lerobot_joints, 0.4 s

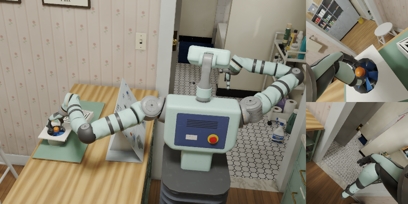R joints 101 77 -73 129 -133 95 -131, 445 -174 272, 0 0 -100, 100 0 0, 81, tips 13 -10 103, 18 89 104, 3 90 105. L joints -45 61 49 100 73 -101 109, 138 734 90, 1 -1 -100, 17 -98 2, 30, tips 12 -18 104, 20 -60 105, 5 -61 105. Torso joints 272. Base. Camera -1337 172 1207, 85 3 -52, 7 -100 5
{"right_j1.pos": 101.0, "right_j2.pos": 76.8, "right_j3.pos": -73.0, "right_j4.pos": 128.5, "right_j5.pos": -133.1, "right_j6.pos": 94.9, "right_j7.pos": -130.9, "right_grip.pos": 100, "right_thumb_x.pos": 12.6, "right_thumb_y.pos": -10.4, "right_thumb_z.pos": 103.3, "right_index_x.pos": 17.8, "right_index_y.pos": 89.0, "right_index_z.pos": 104.3, "right_middle_x.pos": 3.4, "right_middle_y.pos": 89.6, "right_middle_z.pos": 105.3, "left_j1.pos": -45.0, "left_j2.pos": 61.0, "left_j3.pos": 49.2, "left_j4.pos": 100.3, "left_j5.pos": 72.6, "left_j6.pos": -100.8, "left_j7.pos": 109.3, "left_grip.pos": 37, "left_thumb_x.pos": 12.4, "left_thumb_y.pos": -18.3, "left_thumb_z.pos": 104.4, "left_index_x.pos": 19.9, "left_index_y.pos": -60.4, "left_index_z.pos": 104.8, "left_middle_x.pos": 5.1, "left_middle_y.pos": -60.9, "left_middle_z.pos": 105.1, "t1.pos": 271.8, "forward.pos": 0.0, "left.pos": 0.0, "turn_left.pos": 0.0}

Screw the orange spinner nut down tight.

{"right_j1.pos": 100.9, "right_j2.pos": 76.8, "right_j3.pos": -73.0, "right_j4.pos": 128.6, "right_j5.pos": -133.2, "right_j6.pos": 94.8, "right_j7.pos": -130.8, "right_grip.pos": 100, "right_thumb_x.pos": 12.6, "right_thumb_y.pos": -10.3, "right_thumb_z.pos": 103.3, "right_index_x.pos": 17.8, "right_index_y.pos": 89.0, "right_index_z.pos": 104.3, "right_middle_x.pos": 3.4, "right_middle_y.pos": 89.6, "right_middle_z.pos": 105.3, "left_j1.pos": -41.5, "left_j2.pos": 82.4, "left_j3.pos": 32.5, "left_j4.pos": 82.6, "left_j5.pos": 105.7, "left_j6.pos": -124.9, "left_j7.pos": 169.6, "left_grip.pos": 38, "left_thumb_x.pos": 12.4, "left_thumb_y.pos": -17.6, "left_thumb_z.pos": 104.4, "left_index_x.pos": 19.9, "left_index_y.pos": -60.5, "left_index_z.pos": 104.7, "left_middle_x.pos": 5.1, "left_middle_y.pos": -61.0, "left_middle_z.pos": 105.1, "t1.pos": 272.7, "forward.pos": 0.0, "left.pos": 0.0, "turn_left.pos": 0.0}
